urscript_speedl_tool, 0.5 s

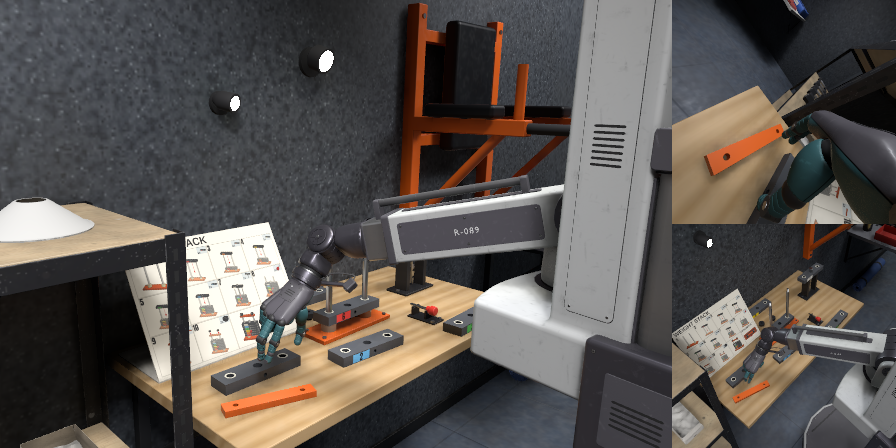R -101 490 1053, -16 98 14, -60 1 -80, 84, tips 15 -2 122, 24 96 121, 6 97 123, -9 32 78, -18 33 70. Base. Camera 586, 0 21 98, 100 -2 0

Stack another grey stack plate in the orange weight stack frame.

speedl(in_tool([0.000, -0.001, 0.000, 0.00, 0.00, 0.00]), a=5)
rq_move(25)
set_thumb([0.000, 0.000, 0.000])
set_index([0.000, 0.000, 0.000])
set_middle([0.000, 0.000, 0.000])
set_ring([0.000, 0.000, 0.000])
set_little([0.000, 0.000, 0.000])
set_base([-0.005, 0.034, 0.000])
